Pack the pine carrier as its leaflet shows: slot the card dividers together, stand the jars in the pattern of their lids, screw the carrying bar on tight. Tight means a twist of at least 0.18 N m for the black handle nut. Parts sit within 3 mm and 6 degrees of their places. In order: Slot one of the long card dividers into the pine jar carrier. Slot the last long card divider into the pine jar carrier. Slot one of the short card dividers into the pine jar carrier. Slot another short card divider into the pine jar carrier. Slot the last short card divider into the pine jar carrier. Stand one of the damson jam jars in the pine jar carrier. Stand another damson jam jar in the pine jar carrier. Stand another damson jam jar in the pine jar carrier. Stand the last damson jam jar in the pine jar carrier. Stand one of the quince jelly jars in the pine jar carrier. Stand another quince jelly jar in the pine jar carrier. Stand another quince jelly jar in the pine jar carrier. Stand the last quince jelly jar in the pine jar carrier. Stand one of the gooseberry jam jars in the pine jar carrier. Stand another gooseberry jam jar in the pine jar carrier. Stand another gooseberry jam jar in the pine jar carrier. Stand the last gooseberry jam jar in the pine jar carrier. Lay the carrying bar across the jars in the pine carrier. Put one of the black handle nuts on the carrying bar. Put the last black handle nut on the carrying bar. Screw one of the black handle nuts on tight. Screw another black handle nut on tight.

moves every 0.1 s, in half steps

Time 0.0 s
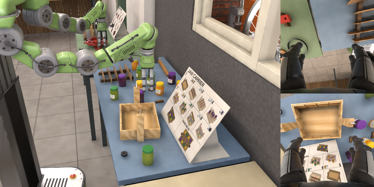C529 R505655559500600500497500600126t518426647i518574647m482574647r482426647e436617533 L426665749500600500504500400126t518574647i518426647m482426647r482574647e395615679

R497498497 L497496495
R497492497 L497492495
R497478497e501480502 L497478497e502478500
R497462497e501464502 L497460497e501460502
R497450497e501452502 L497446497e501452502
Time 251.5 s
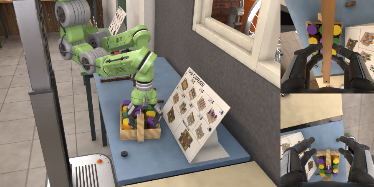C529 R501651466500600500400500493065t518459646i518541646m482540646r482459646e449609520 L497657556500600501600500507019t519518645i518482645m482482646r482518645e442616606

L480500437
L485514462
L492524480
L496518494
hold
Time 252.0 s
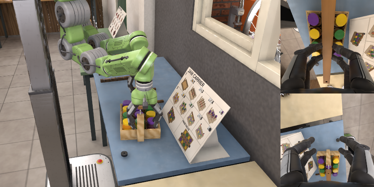C529 R501651466500600500400500493065t518459646i518541646m482540646r482459646e449609520 L495661548500600501600500507019t519518645i518482645m482482646r482518645e442617600

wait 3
L496498503
hold
hold
L495502502498500499500
L495506502
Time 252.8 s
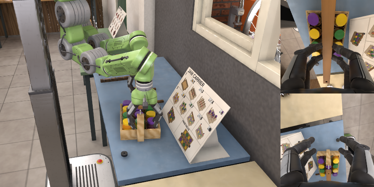C529 R501651466500600500400500493065t518459646i518541646m482540646r482459646e449609520 L495661548500600500600500507019t519518645i518482645m482482646r482518645e441618601

L495508502498498499500
L497506501
L497506501
L497504501
L496508503
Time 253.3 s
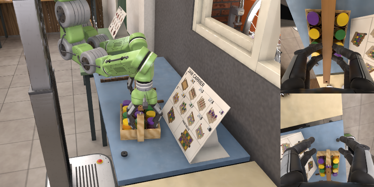C529 R501651466500600500400500493065t518459646i518541646m482540646r482459646e449609520 L495663548501600499600500508019t519518645i518482645m482482646r482518645e441619601

L496510503
L497508501
hold
hold
hold
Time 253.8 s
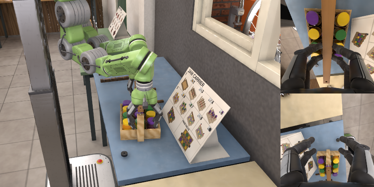C529 R501651466500600500400500493065t518459646i518541646m482540646r482459646e449609520 L495665548501600499600500508019t519518645i518482645m482482646r482518645e441620601

L496506503
L496514503
L499518502
L499518502
L496514503
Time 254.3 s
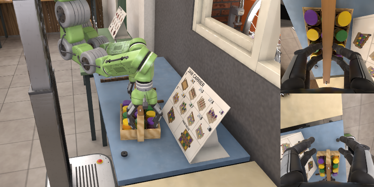C529 R501651466500600500400500493065t518459646i518541646m482540646r482459646e449609520 L495669548500600499600500508019t519518645i518482645m482482646r482518645e440622602

L496508503
L496504503
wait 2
Lt500487494i500519492m500519492r500481492
Lt500499500i500501500m500501500r500499500
Lt500501500i500499500m500499500r500501500
Lt500501500i500499500m500499500r500501500
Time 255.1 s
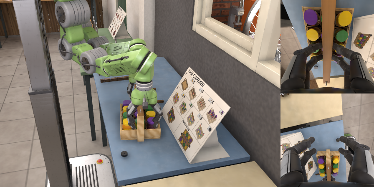C529 R501651466500600500400500493065t518459646i518541646m482540646r482459646e449609520 L495670548501600499600499508023t519519646i518481646m482481646r482520646e440622602

Lt500501500i500499500m500499500r500501500
L497496501t500502500i500498500m500498500r500502500
L497474501t500510500i500490500m500490500r500509500
L498450504t500516500i500485500m500484500r500515500
L502444510t500515500i500484500m500484500r500515500
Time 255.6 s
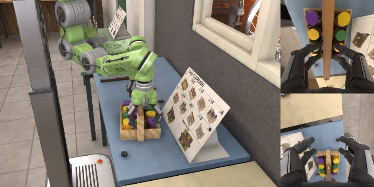C529 R501651466500600500400500493065t518459646i518541646m482540646r482459646e449609520 L495665548501600499600499508042t519530646i518472646m482472646r482528646e441620602

L506454521t500509500
L514470536500494500500
L521486548500486500500t500501501
L527500567502474501500i500499501
L536506585502466501500
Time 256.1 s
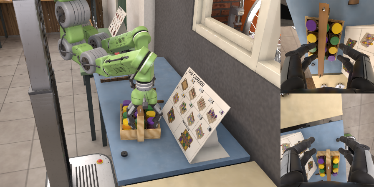C529 R501651466500600500400500493065t518459646i518541646m482540646r482459646e449609520 L500659558501600499598499518061t519539647i518461646m482462646r482538646e442619606

L539514593500462500500
L537518596500462500500
L534526599502462501500
L530532602502462501500
L526538602500462500500
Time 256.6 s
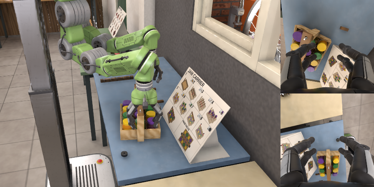C529 R501651466500600500400500493065t518459646i518541646m482540646r482459646e449609520 L510665584500600499586500551061t519538647i518461647m482462646r482538646e444624618

L521542604501460498500
L514546603503460499500
L512546602502462501500
L512546602500462500500
L512546602501462498500
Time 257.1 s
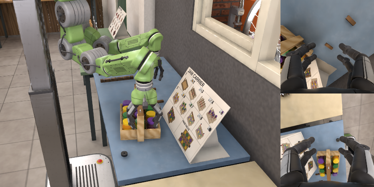C529 R501651466500600500400500493065t518459646i518541646m482540646r482459646e449609520 L516677612500600499562501579061t519538647i518461647m482462646r482538646e442631630

R497498501 L512546599503462499500
L509546596502462501500
L509542591500462500500
L508538584501466498500
L506532570503480499500
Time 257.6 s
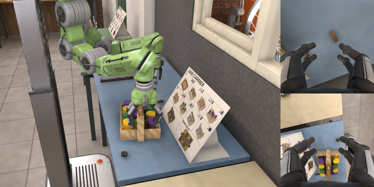C529 R501651466500600500400500493065t518459646i518541646m482540646r482459646e449609520 L519690637500600499531501595061t519538647i518461647m482462646r482538646e443635639

L506522552
L502512528
L497504510
hold
hold
